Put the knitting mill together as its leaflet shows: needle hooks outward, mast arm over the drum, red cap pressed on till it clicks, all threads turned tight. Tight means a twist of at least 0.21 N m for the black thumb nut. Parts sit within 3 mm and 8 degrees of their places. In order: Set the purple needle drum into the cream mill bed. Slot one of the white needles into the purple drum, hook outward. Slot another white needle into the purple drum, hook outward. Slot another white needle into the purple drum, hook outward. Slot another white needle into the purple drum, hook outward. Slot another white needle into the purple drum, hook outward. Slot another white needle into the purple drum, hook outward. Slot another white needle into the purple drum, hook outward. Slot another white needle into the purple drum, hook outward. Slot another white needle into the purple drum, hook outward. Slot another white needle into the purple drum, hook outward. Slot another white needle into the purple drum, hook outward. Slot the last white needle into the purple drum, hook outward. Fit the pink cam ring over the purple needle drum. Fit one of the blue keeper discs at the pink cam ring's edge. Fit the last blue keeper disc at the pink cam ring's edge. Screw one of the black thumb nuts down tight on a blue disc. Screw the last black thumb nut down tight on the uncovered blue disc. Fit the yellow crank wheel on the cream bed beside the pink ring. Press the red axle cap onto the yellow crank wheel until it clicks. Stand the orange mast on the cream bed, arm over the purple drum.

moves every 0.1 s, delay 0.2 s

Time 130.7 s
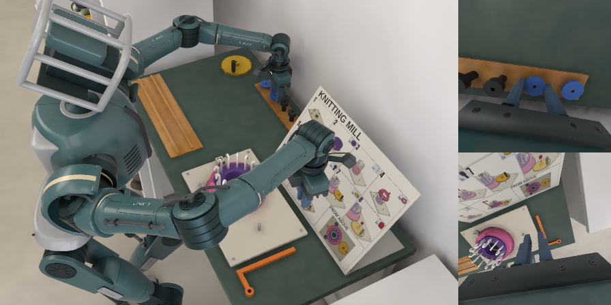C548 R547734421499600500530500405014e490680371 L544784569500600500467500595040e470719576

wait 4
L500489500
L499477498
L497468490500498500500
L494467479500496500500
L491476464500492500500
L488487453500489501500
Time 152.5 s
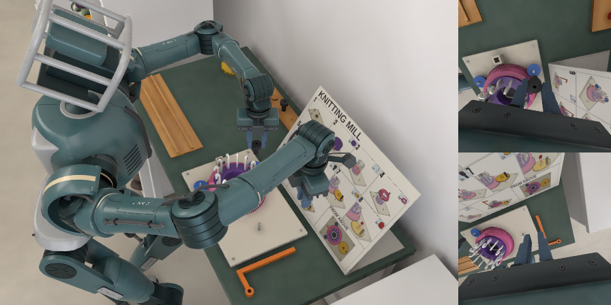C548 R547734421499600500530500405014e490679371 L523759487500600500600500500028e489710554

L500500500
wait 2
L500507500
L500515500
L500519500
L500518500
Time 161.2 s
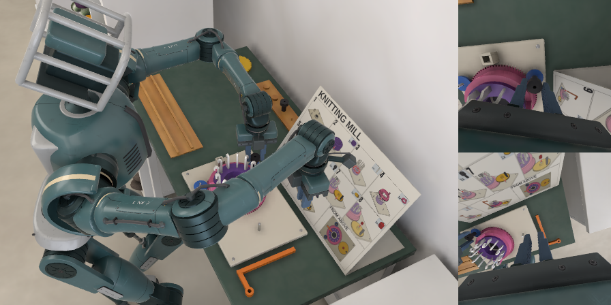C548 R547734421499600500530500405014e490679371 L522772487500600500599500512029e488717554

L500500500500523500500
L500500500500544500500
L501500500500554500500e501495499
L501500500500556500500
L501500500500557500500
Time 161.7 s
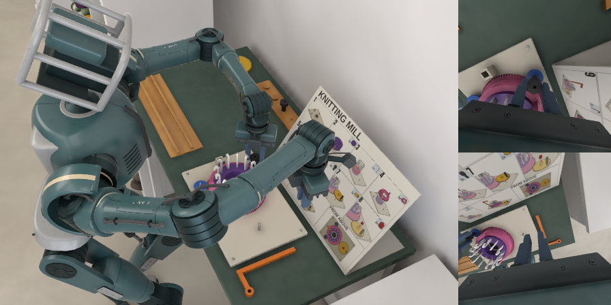C548 R547734421499600500530500405014e490679371 L522772487500600500592500461029e489716554

L501500500500557500500
L501500500500557500500
L501500500500557500500
L501500500500556500500
L501500500500556500500
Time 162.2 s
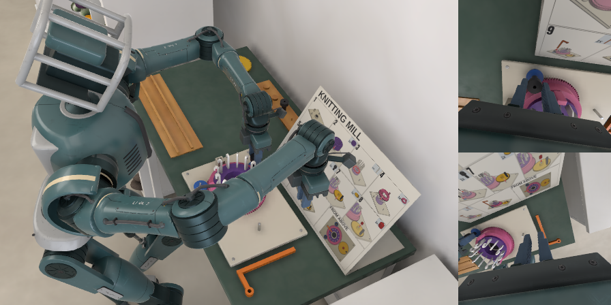C548 R547734421499600500530500405014e490679371 L522772487500600500524500403029e488716554

L501500500500557500500e501494499
L501500500500557499500
L501500499500557499500
L501500499501557499500
L501500499500557499500
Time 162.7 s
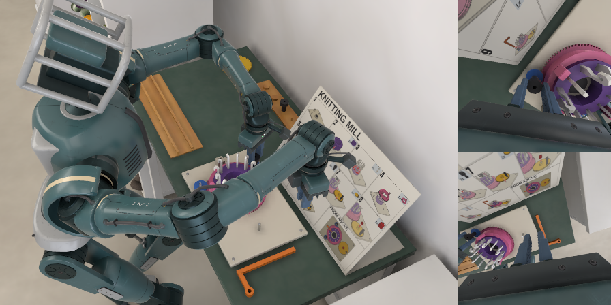C548 R547734421499600500530500405014e490680372 L522772488500600500422499437029e488714554

L501500499500557499500
L501500499500556499500
L501499499500556499500
L501499499500557499500
L501499499500557499500e500496500
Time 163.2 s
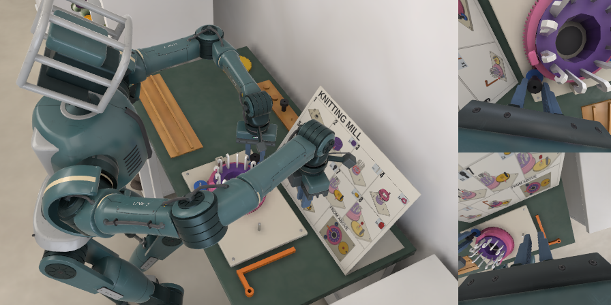C548 R547734421499600500530500405014e490679372 L522772488499600500403499523029e489715554

L501499499500557499500
L501499499500557499500
L500499499500557499500
L500499500500557499500
L500499500500557500500
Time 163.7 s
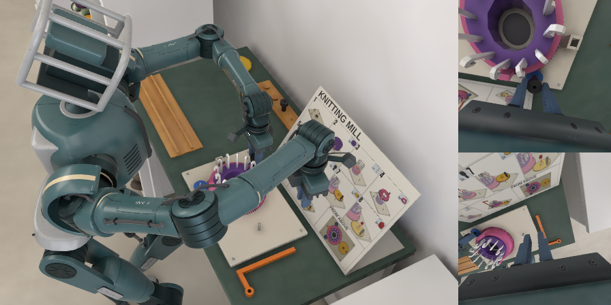C548 R547734421499600500530500405014e490679371 L522772488500600500480500598029e489714554

L500499500500557500500
L500499499500557500500
L500499500500553500500
L500499500500534500500
L500499500500513500500
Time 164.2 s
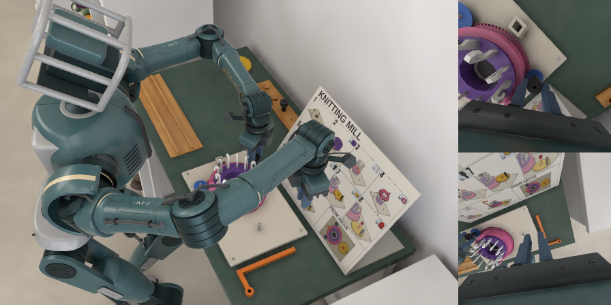C548 R547734421499600500530500405014e490679371 L522772487500600500566500575029e489714554

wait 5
L500498500
hold
hold
L500498500500500500510
L500498500500500500508
hold
hold
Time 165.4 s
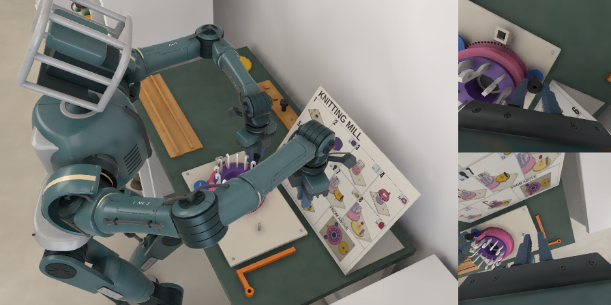C548 R547734421499600500530500405014e490679371 L522772487500600500580500560031e489714554

L500501500500488500500e500498500
L500501500500466500500
L500500500500450500500
L499501500500444500500
L500500500500443500500
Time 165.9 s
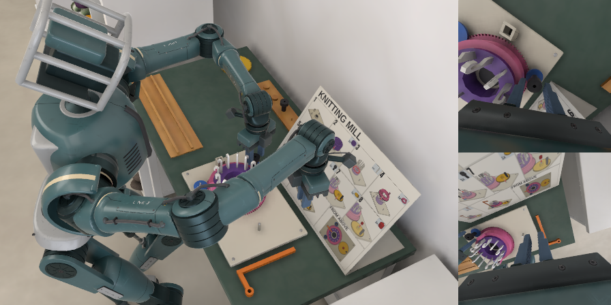C548 R547734421499600500530500405014e490679371 L522772487500600500557500582037e489713554

L500500500499443500500e500499500
L500500500499443500500
L500500500500443500500
L500500500500443500500
L500500500500443500500
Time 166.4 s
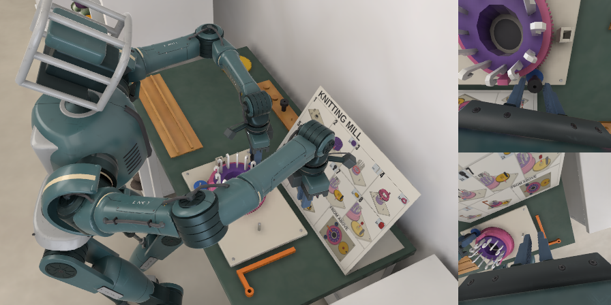C548 R547734421499600500530500405014e490679371 L522772487500600500469500595037e488714554

L500500500500443500500
L500500500500443500500e500499500
L500500500499444500500
L500500500499444500500
L500500500500443500500
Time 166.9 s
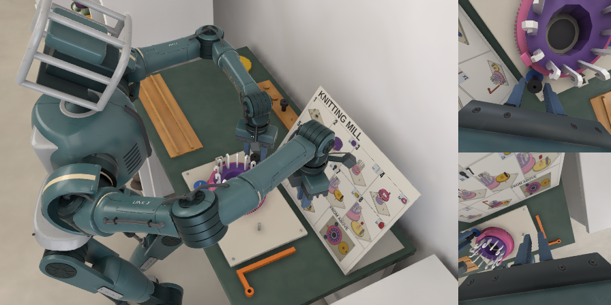C548 R547734421499600500530500405014e490678371 L522772487500600500401500512037e489714554

L500500500500443500500
L500500499500443500500e501498499
L500500500500443500500
L500499500500444500500
L500499500500444500500
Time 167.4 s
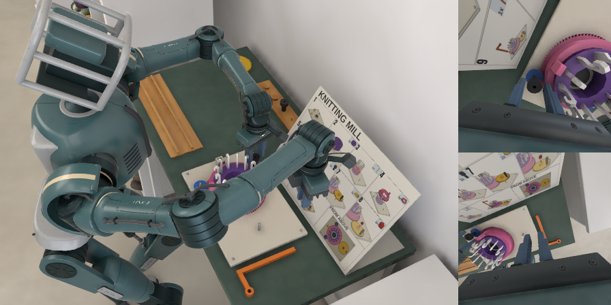C548 R547734421499600500530500405014e490679371 L522772487500600500431500428037e489715554

L500501500500443500500
L500501500500443500500
L500500500500443500500
L500499500500443500500
L500500500500443500500
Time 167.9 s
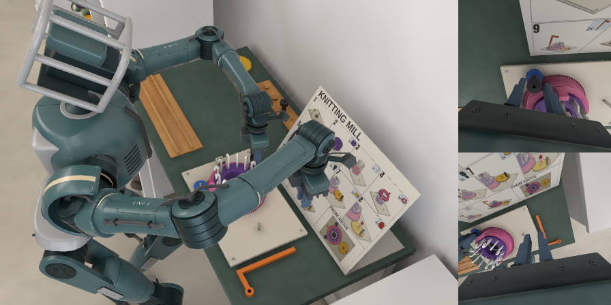C548 R547734421499600500530500405014e490679372 L522772487500600500526500403037e489715554

L500500500500444500500
L500500500500443500500e500499500
L500500500500443500500
L500500500500456500500
L500501500500477500500
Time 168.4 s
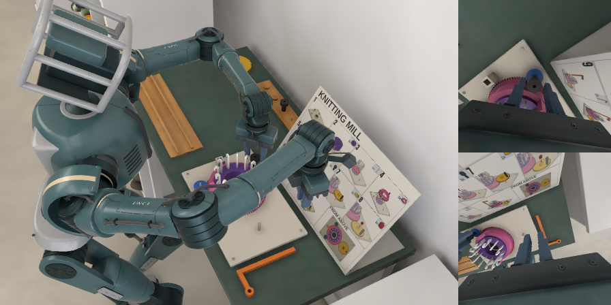C548 R547734421499600500530500405014e490679372 L522772487500600500596500472037e489716554

hold
hold
L500500500500501500463
hold
hold
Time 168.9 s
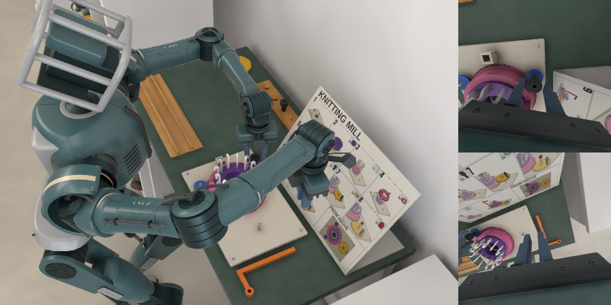C548 R547734421499600500530500405014e490679371 L522772487500600500599500513037e489716554

hold
L500500500500512500500
L500500500500534500500
L500500500500551500500
L500500500500556500500
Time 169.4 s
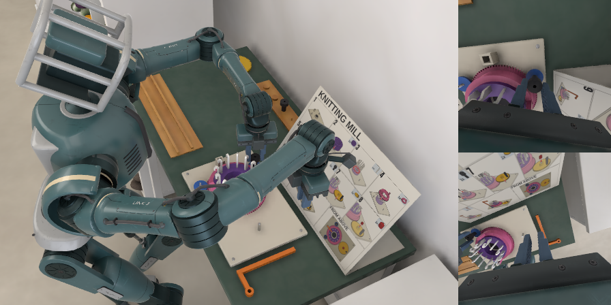C548 R547734421499600500530500405014e490679371 L522772487500600500600500500028e489716554

L500499500500557500500
L500499500500557500500
L501499500500557500500e500496500
L501499500500557500500
L501499500500557500500
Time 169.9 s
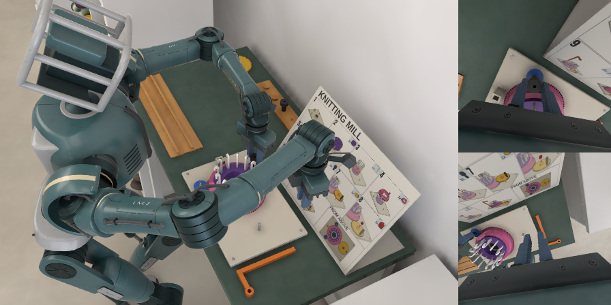C548 R547734421499600500530500405014e490679371 L522772487500600500561500421028e488716554

L501499500500556500500
L501499499500557500500
L501499499500557499500
L501499499500557499500
L501499499500557499500
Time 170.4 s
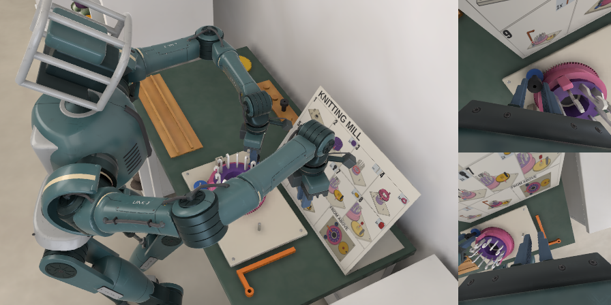C548 R547734421499600500530500405014e490679371 L522772488499600500464500407028e488715554

L501499499500557499500e501494499
L501499499500557499500
L500499499500557499500
L500499499500557499500
L500499499500557499500
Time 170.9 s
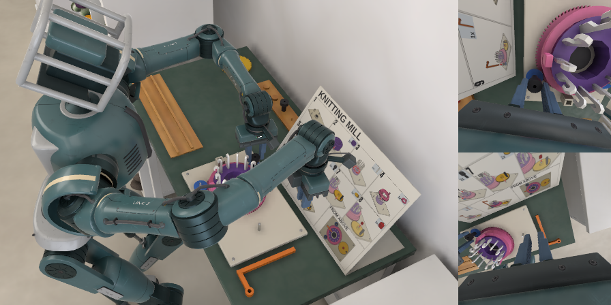C548 R547734421499600500530500405014e490679371 L522772488499600500400499493028e489714554

L500499499500557499500
L500499499500557500500
L500499499500557500500
L500499499500557500500
L500499499500557500500
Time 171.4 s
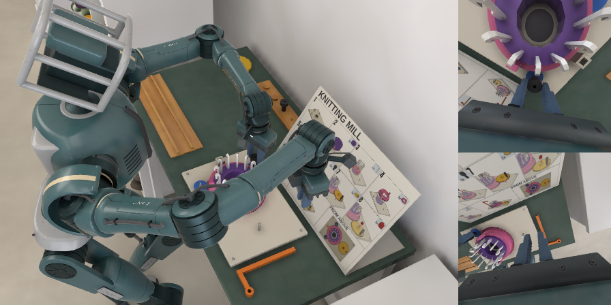C548 R547734421499600500530500405014e490679371 L522772488500600500435500576028e489714554

L499499499500557500500e500497500
L499499499500557500500
L499499500500557500500
L500499500500557500500
L500499500500545500500
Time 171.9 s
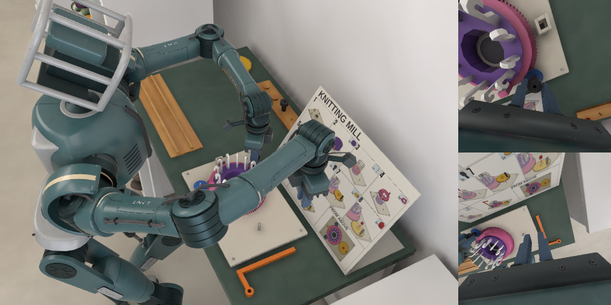C548 R547734421499600500530500405014e490679371 L522772487500600500531500595028e489713554

L500499500500522500500
L500499500500506500500
hold
hold
L500499500500500500510
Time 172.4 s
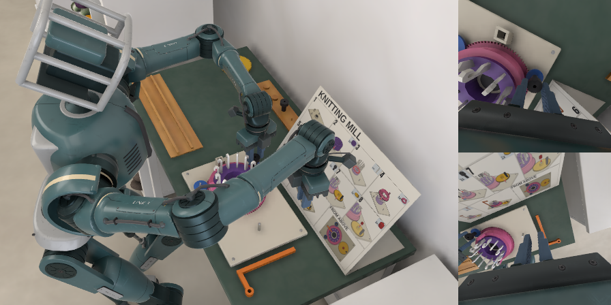C548 R547734421499600500530500405014e490679371 L522772487500600500580500560028e489714554

L500499500500500500509
hold
hold
L500500500500487500500
L500500500500466500500
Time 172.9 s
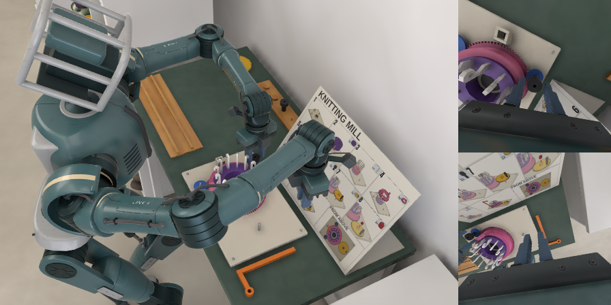C548 R547734421499600500530500405014e490679371 L522772487500600500580500560037e489714554

L499500500500450500500e500497501
L499500500500444500500
L500500500500443500500
L501500500500443500500
L500500500500443500500
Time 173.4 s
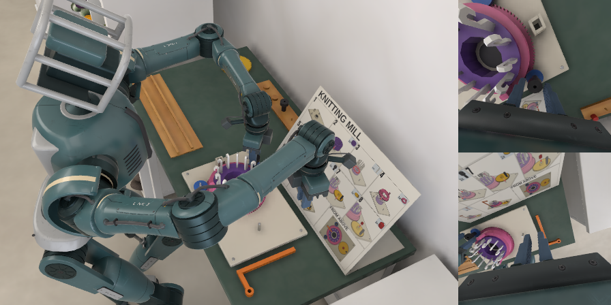C548 R547734421499600500530500405014e490679372 L522772487500600500520500598037e489713554

L500500500499443500500
L500500500499443500500
L500500500500443500500
L500500500500443500500
L500500500499444500500
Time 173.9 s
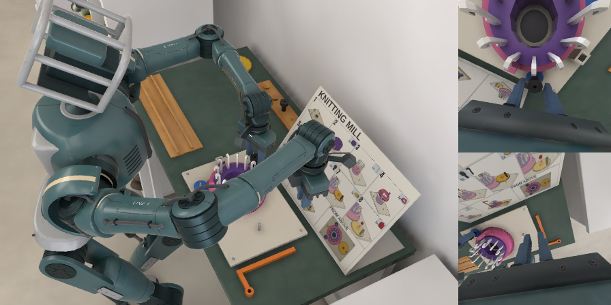C548 R547734421499600500530500405014e490679372 L522772487500600500426500568037e489714554

L500500500499444500500e500497500
L500500500500443500500
L500500500500443500500
L500501500500443500500
L500500500500443500500
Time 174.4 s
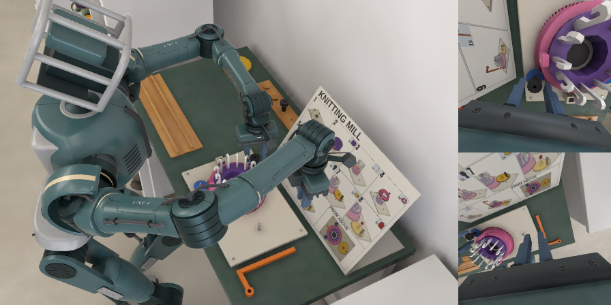C548 R547734421499600500530500405014e490679371 L522772487500600500404500472037e489713554

L500500500500444500500
L500500500500444500500
L500500500500443500500
L500500500500443500500
L500500500500443500500
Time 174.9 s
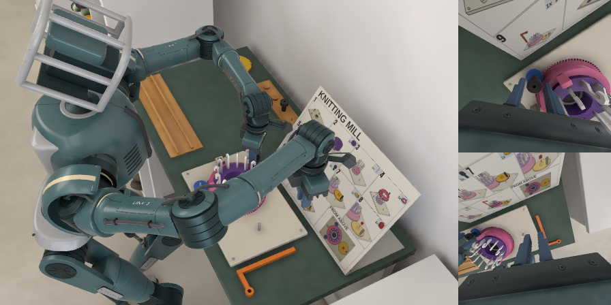C548 R547734421499600500530500405014e490679371 L522772487500600500484500401037e489715554

L500500500500443500500
L500500500500443500500e499498502
L500500500500444500500
L500499500500444500500
L500500500500443500500
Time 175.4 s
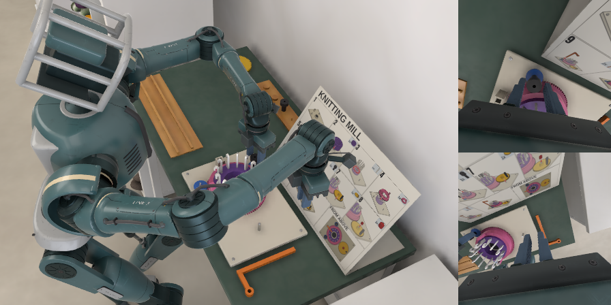C548 R547734421499600500530500405014e490679371 L522772487500600500570500428037e489716554

L500500500500443500500
L500500500500455500500
L500500500500477500500
hold
hold
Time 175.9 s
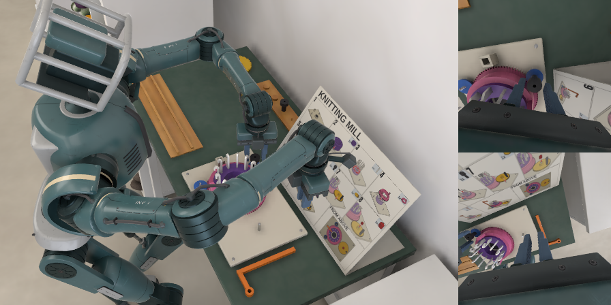C548 R547734421499600500530500405014e490679371 L522772487500600500599500512037e489716554

L500500500500501500463
hold
hold
L500500500
hold
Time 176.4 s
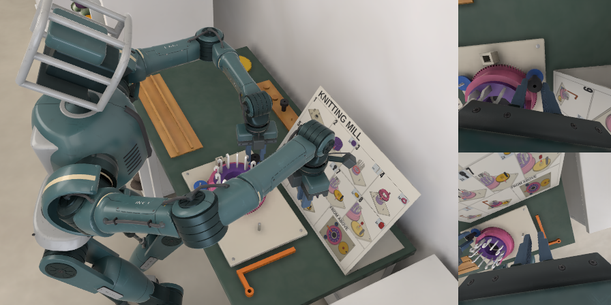C548 R547734421499600500530500405014e490679371 L522772487500600500599500512028e489716554

hold
L500500500500512500500
L500500500500534500500
L500500500500550500500
L500500500500556500500
L500500500500557500500
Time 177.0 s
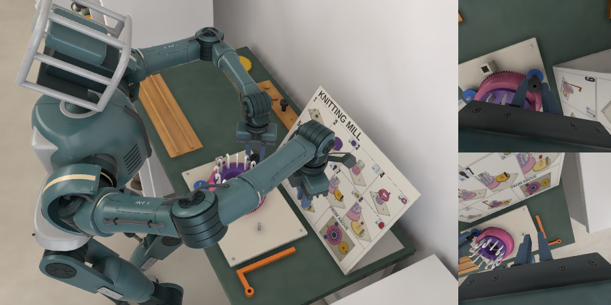C548 R547734421499600500530500405014e490679371 L522772487500600500598500480027e489716554

L500500500500557500500e501495499
L501500500500557500500
L501500500500557500500
L501500500500557500500
L501500500500557499500
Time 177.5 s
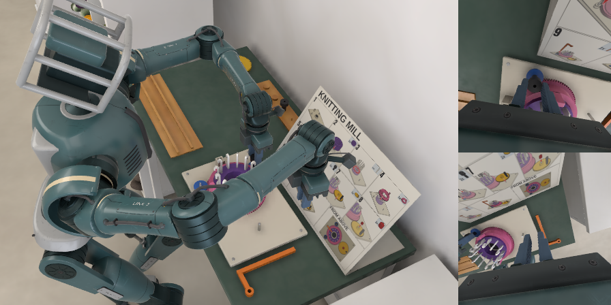C548 R547734421499600500530500405014e490679372 L522772487500600500524500403027e489715554

L501500499500557499500
L501500499500556500500
L501500499500556500500e500497500
L501500499500557500500
L501500499500558499500
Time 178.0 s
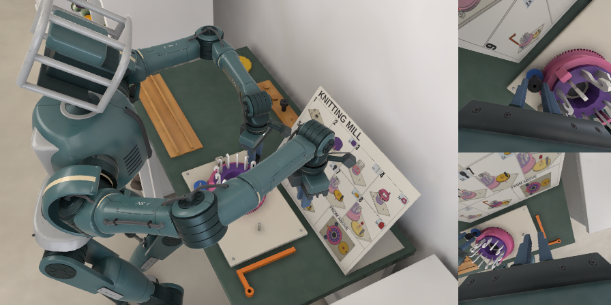C548 R547734421499600500530500405014e490679372 L522772488499600500430500429027e489715554

L501500499500557499500
L500499499500557499500
L500499499500557500500
L500499499500557500500
L500499499500557500500
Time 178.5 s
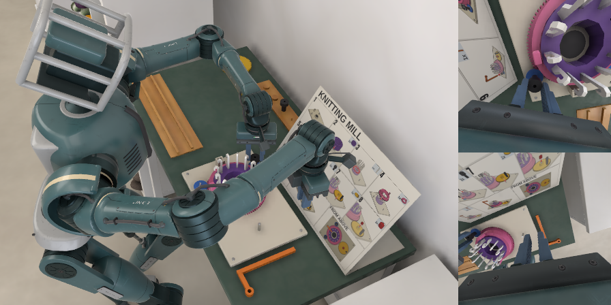C548 R547734421499600500530500405014e490679371 L522772488500600500403500524027e489714554

L500499499500557500500e500495501
L500499499500557500500
L500499499500557500500
L500499499500557500500
L500499499500557500500
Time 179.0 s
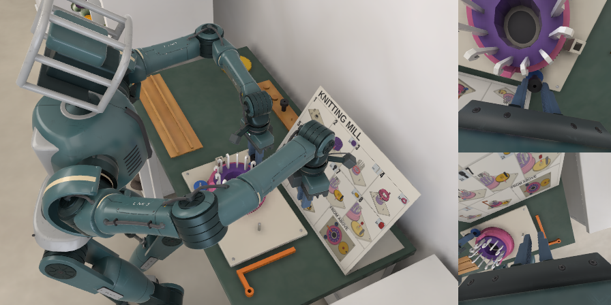C548 R547734421499600500530500405014e490679372 L522772488500600500471500596027e489713554

L500499499500557500500
L500499500500557500500
L500499500500556500500
L500499500500544500500e500496500
L500499500500523500500
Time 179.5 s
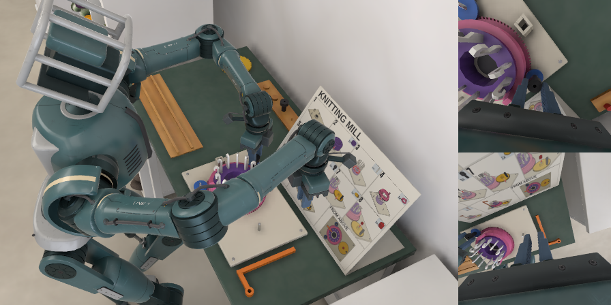C548 R547734421499600500530500405014e490679372 L522772487500600500559500581027e489714554

hold
hold
hold
L500499500500500499510
hold
hold
